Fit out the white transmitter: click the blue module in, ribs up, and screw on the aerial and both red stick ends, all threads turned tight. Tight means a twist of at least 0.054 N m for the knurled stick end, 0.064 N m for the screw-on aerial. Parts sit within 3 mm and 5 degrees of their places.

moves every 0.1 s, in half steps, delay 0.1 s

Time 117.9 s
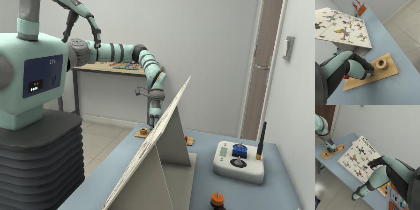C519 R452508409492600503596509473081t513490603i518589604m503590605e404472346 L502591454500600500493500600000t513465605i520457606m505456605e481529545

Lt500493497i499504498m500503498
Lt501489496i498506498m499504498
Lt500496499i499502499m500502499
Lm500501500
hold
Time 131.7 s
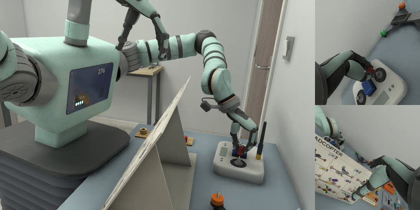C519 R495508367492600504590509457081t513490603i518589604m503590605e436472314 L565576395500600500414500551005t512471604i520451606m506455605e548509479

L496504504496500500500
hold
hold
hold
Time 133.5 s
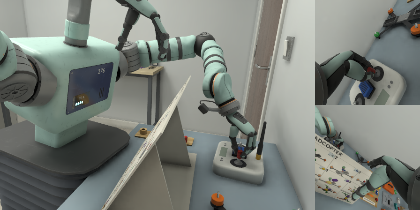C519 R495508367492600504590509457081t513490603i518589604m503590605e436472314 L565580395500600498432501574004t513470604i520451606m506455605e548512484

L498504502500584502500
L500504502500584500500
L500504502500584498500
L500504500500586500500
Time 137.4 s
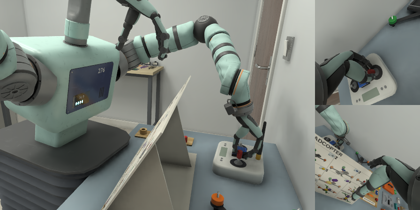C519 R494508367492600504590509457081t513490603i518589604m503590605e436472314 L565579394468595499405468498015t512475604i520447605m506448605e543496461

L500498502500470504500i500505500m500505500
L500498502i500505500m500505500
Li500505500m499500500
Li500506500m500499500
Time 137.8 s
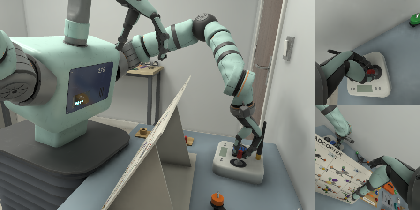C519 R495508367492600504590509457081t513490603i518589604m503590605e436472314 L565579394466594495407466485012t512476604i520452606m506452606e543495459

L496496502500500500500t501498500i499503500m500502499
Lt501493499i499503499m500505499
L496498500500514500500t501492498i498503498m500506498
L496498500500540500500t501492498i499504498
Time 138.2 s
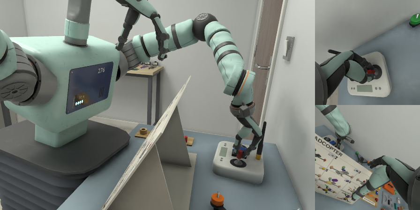C519 R495508367492600504590509457081t513490603i518589604m503590605e436472314 L565579394467594495407466487009t513475604i520454606m506451606e543495459

L496500498500568500500t501491498m499506498
L494500498500592502500t500490497i499505497m499507497
L494500498500604502500t500489497i498506498
L494500498500606500500t499488496i498507497m500507496
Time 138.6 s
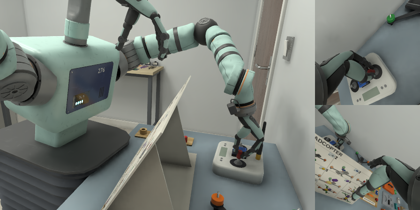C519 R495508367492600504590509457081t513490603i518589604m503590605e436472314 L565579394469594515414466538008t514473604i521454605m505452606e546502467

L494498500498608500500m500507497
L494498500500608502500
L494498502500608502500m500508497e510544505
L494498502500608502500t498488496
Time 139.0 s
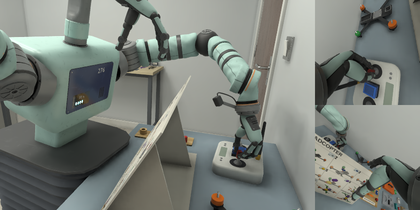C519 R494508367492600504590509457081t513490603i518589604m503590605e436472314 L564579394489594533469465588007t515473604i520454605m505452606e549512471

L494498504500606500500
L494498506500606500500
L496498506500608502500
L496498506500608502500
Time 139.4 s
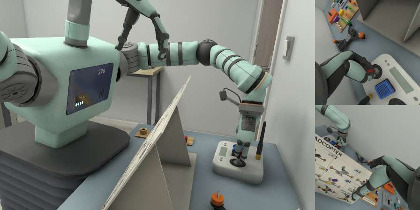C519 R494508367492600504590509457081t513490603i518589604m503590605e436472314 L564579394519594528551466579007t515473604i521454605m505452606e550520468

L496498506502606500500e496522464
L495500508502606500500
L497498508502608500500
L499498508502608498500
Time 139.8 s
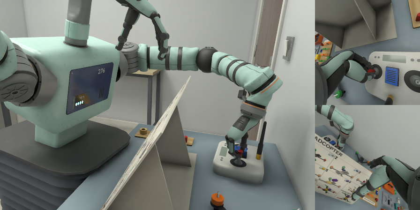C519 R494508367492600504590509457081t513490603i518589604m503590605e436472314 L564579395533594506593466516007t515474604i520455605m505453606e549525462

L500498506500606498500
L502498506500606500500t497487496i498506498
L504498506502606500500e495506480
L504498504502606498500
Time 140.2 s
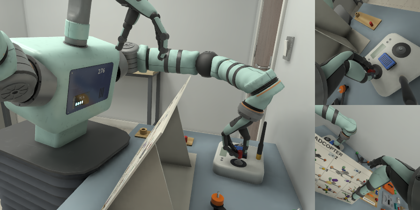C519 R495508367492600504590509457081t513490603i518589604m503590605e436472314 L564579395526594479576467444008t514473604i520454605m505452606e548527458

L504498502500606498500
L504498502500606498500
L504498500500598498500
L502498500500580498500e500518506
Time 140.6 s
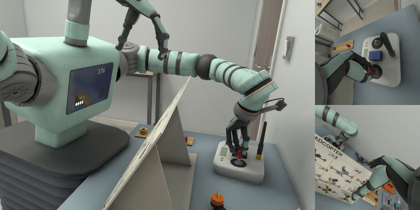C519 R495508367492600504590509457081t513490603i518589604m503590605e436472314 L564579395507594467522466408008t514473604i520454605m505452606e548530458

L500498498498552498500t498494498i499503499m500504498
Lt501500500i500500501m500501500e500502502
L498498500500498498500t500501500i500499500m500499500
L496498500500490498500t500502500i500499499m500498500
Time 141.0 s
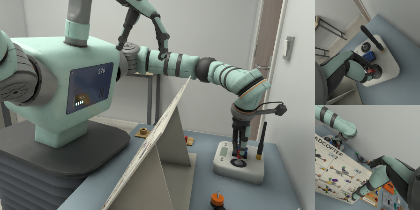C519 R495508367492600504590509457081t513490603i518589604m503590605e436472314 L565579395497594466492466406009t515474604i521453606m505452606e549530459

L496498500498478500500t499502500i500498499m500497500
L496498500498460500500t499503500i500497500m500497500
L494496500500438498500t499504500i500490500m500493500
L492496499500412500500t499502500i499490499
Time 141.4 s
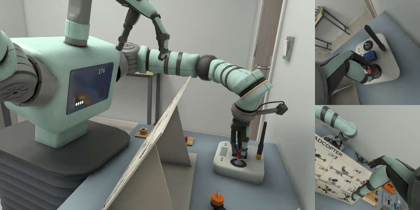C519 R495508367492600504590509457081t513490603i518589604m503590605e436472314 L564579395508594467521466408017t514478604i521449606m505448606e548527458

L494496500500398500500t499500500i499493499
L494496500500394500500i500499500
L494496498500394500500m500500499
L496496498498394500500
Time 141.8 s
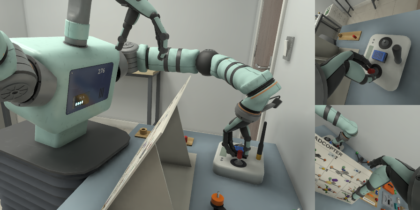C519 R494508367492600504590509457081t513490603i518589604m503590605e436472314 L564579395527594480575466443022t513478604i520442605m505443606e548524457

L496496498498394500500i500501500
L496496496500394500500
L500498496500394500500
L500498496500394500500
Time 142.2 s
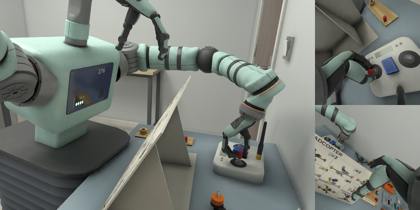C519 R495508367492600504590509457081t513490603i518589604m503590605e436472314 L564579394533594510590465525021t513478604i520444605m505444605e549522462

L500496498498394500500e502480526
L502496498498394500500
L502496498498394500500
L502498500500394500500
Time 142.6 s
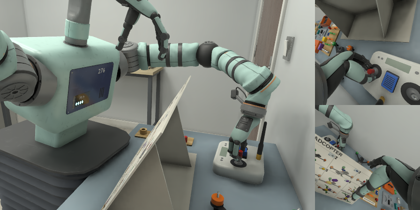C519 R495508367492600504590509457081t513490603i518589604m503590605e436472314 L564579394516594530543466583021t513478604i520444605m505444605e549516468

L504498500500394500500e495462510
L504498500498394500500
L502496502498394500500
L502496504498394500500e489454485
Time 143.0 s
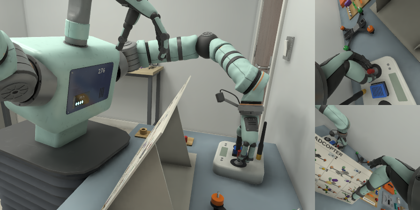C519 R495508367492600504590509457081t513490603i518589604m503590605e436472314 L565579394489594533470466589021t513478604i520444605m505444605e548507469

L504496504500392500500
L504496504500392500500
L502496504500394500500t500495500i500504500m500504500
L500496504500392500500e477460454
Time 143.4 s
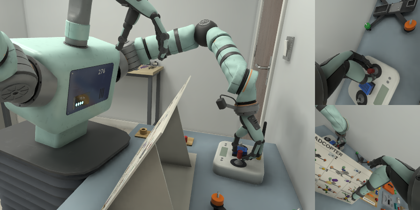C519 R495508367492600504590509457081t513490603i518589604m503590605e436472314 L565579394469594514415465539020t513477604i520444605m505445605e544497464

L498496506500404498500i500505500m500504500
L498496504500426498500t500496500i500505500m500504500
L498496504500454500500t500496500i500505500m500504500
L500496502500480500500t500499500i500505500m500505500
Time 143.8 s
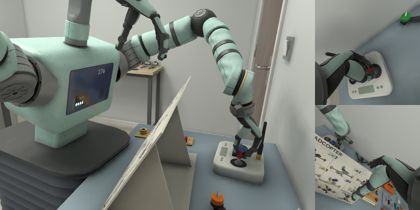C519 R494508367492600504590509457081t513490603i518589604m503590605e436472314 L565579395466594496407466489011t513473605i521449605m505449605e540491456

Lt500497499i499501499m500501499
L498498502t501491497i499503498m500502498
Lt501486495i498504498m500503497
Lm500504498
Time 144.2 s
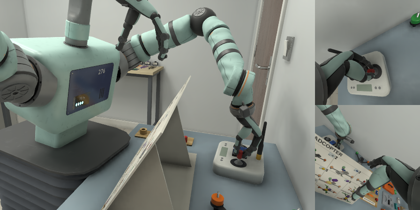C519 R495508367492600504590509457081t513490603i518589604m503590605e436472314 L565579395466594495407466485009t513472604i520451605m505450605e540491456

Lt501489496m500505498
hold
L500496504
Lt501491498i500504499m499504499
hold
Lt502488496i499505498m499505498
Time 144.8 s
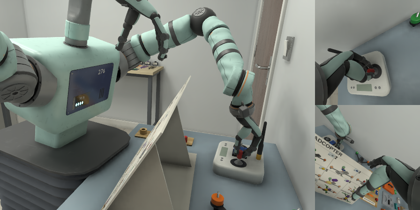C519 R494508367492600504590509457081t513490603i518589604m503590605e436472314 L565579395466594495407466485009t513472604i520451605m505450605e540491456

L500498502500504500500t502486495i499506498
L500498502500528500500
L500498500500554500500m500505498
L500498498500580500500
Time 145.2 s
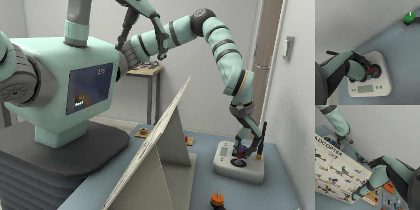C519 R494508367492600504590509457081t513490603i518589604m503590605e436472314 L565579395467594505407466512007t514471604i521451605m504451605e542493459

L500498498500598502500e523536540
L498498498500606502500
L496498498498608500500t499487495
L496498498498608500500
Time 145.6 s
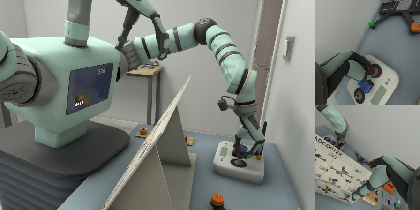C519 R495508367492600504590509457081t513490603i518589604m503590605e436472314 L565579395477594526436466569007t514471604i521451605m504451605e546501467

L494498500500606502500
L494498500500606502500
L494498502500608500500e508546495
L492498501500608500500t498488496
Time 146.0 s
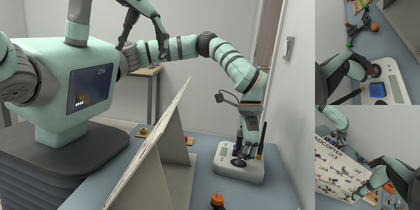C519 R495508367492600504590509457081t513490603i518589604m503590605e436472314 L565579394503594534507466594007t514471604i521451605m504450605e549512470

L492498503500606502500
L492498503500606502500
L494498506502608500500
L493498508502608498500e498520464
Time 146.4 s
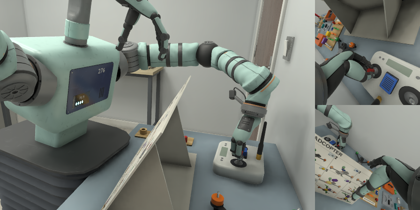C519 R495508367492600504590509457081t513490603i518589604m503590605e436472314 L565579395526594521573466559007t513471604i521451605m504450605e549520465

L495498508500606500500t498490497i498504499e496514466
L495498508500606500500t498491497i499503499m501504499
L497498508500606498500t499490496i499504498
L499498508502606498500t500488496i499505498m501505498
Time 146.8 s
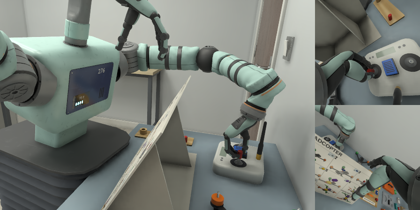C519 R495508367492600504590509457081t513490603i518589604m503590605e436472314 L564579395533594495593466488008t512472604i520452605m505450605e549523460

L501498508502606498500t500487496
L501498508500606500500t500489496i499503499m500504498
L504498506500606500500t500491497i499502499
L504498506500606498500t500489496i499503499
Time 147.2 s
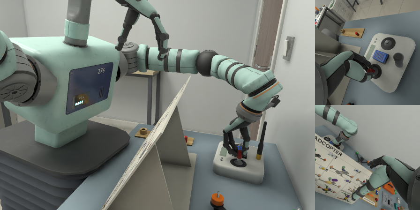C519 R494508367492600504590509457081t513490603i518589604m503590605e436472314 L565579395519594472555466424008t512472604i520452605m505450605e548526457

L504496506500602498500t500488496i499504499
L504496504500586498500t500489497i499503499
L502496502500566498500t500491497m500503499
L502496502500536498500t500497500i500501500m500501500
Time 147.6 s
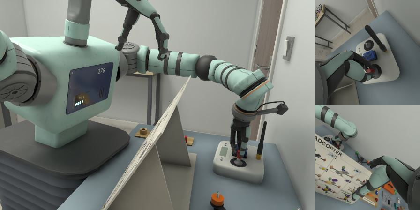C519 R494508367492600504590509457081t513490603i518589604m503590605e436472314 L565579395498594466496466406008t512472604i520451605m505450605e548530459

L500498502500508500500t500501500i500499500m500500499
L498498502498492500500t500502500m500499500
L498498502498484500500i500498500m500498500
L496496504500470500500t500502500i500497500m500497500
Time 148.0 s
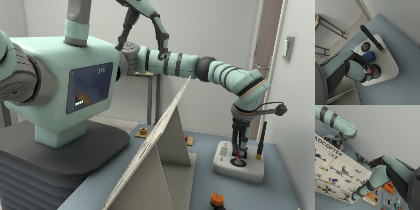C519 R495508367492600504590509457081t513490603i518589604m503590605e436472314 L565580395500594466500466406012t512474604i520450605m505449604e548531459

L494496502500450500500t500503500i500496500m500496500
L494496500500424500500t500503500
L494496500500404500500i500497500
L494496500500396500500t501501500m500499501
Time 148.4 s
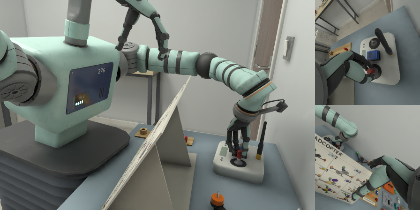C519 R495508367492600504590509457081t513490603i518589604m503590605e436472314 L565579395520594472555466423019t512477604i520446605m505445604e548526457

L494496498500394500500m500499501
L496496498500394500500i500499500
L496496498500394500500m501499500
L496496496500394500500
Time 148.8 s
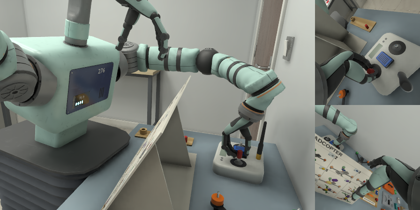C519 R495508367492600504590509457081t513490603i518589604m503590605e436472314 L564579395534594496593466487020t513477604i520445605m505444605e549523459

L498496496498394500500i500499501e505488520
L498498496498394500500
L500498498500394500500
L502496498500394500500
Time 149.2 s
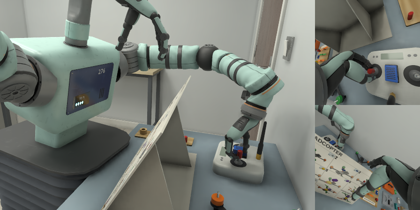C519 R495508367492600504590509457081t513490603i518589604m503590605e436472314 L565579395528594519579466551021t513477604i520444606m506444605e549520464

L502496498498394500500e500474524
L502496498498394500500
L504496500500394500500
L504496500500394500500
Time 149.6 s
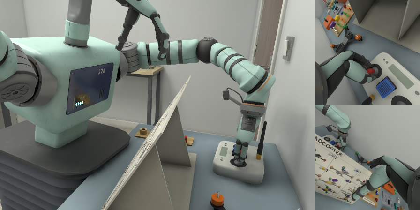C519 R495508367492600504590509457081t513490603i518589604m503590605e436472314 L565579395503594535507465594021t513477604i520444606m506444605e549513469

L502498500500394500500e490454497
L502498502498394500500
L502496504498394500500
L502496504500392500500
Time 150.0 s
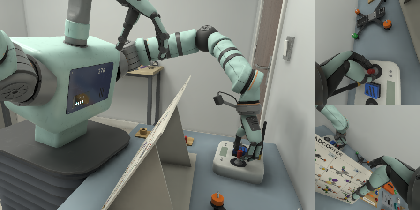C519 R494508367492600504590509457081t513490603i518589604m503590605e436472314 L565579395480594527445466576021t513477604i520444606m506444605e547503468

L504496504500392500500t500497500i500505499m500503500
L502496506500392500500t500495500i500507499m500505500e477456454
L500496506500396498500t500495500i500506500m500505500
L498496504500416498500t500495500i500505500m500505500
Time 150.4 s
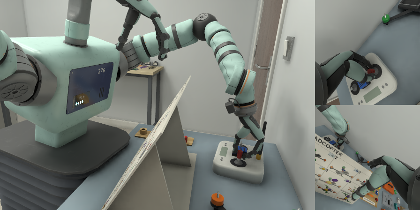C519 R495508367492600504590509457081t513490603i518589604m503590605e436472314 L565579395466594504407466512013t512474605i520450605m506448605e542493460

L498496504500440500500t500501500i500505500m500505500
L500498504500468500500i500501500m500505500
Lt501495499i499502499m500501499
L498496502500498500500t502488497i499503499m499502498
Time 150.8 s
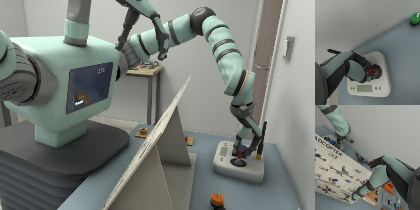C519 R495508367492600504590509457081t513490603i518589604m503590605e436472314 L566579395466594495407466486011t512475605i520452605m506452606e540490456

Lt502486496i499504498m499502498
L498498500500504500500
L500498500500528500500i499505498m500504498
L500498500500554500500t502489497m500504499
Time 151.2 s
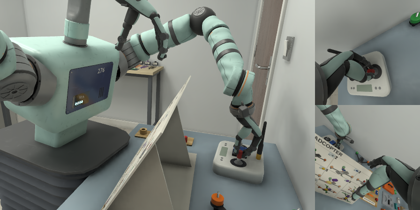C519 R494508367492600504590509457081t513490603i518589604m503590605e436472314 L565579395466594498406466494009t512472604i520452605m505451605e541491457

L498498498500580500500t501488496i499506498
L498498498500598500500
L496500498500604502500t501486496i499507498m500505498
L496498500500606502500e520548531
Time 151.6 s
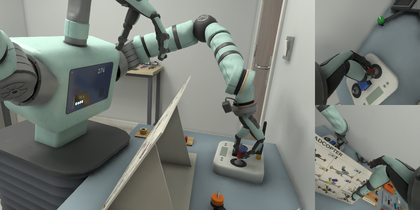C519 R495508367492600504590509457081t513490603i518589604m503590605e436472314 L565579395473594520424466555008t513472604i520452605m505451605e545499466

L494498500500608502500
L494500500500608500500t499486495i498508497
L494500502500606502500
L492498503500606502500
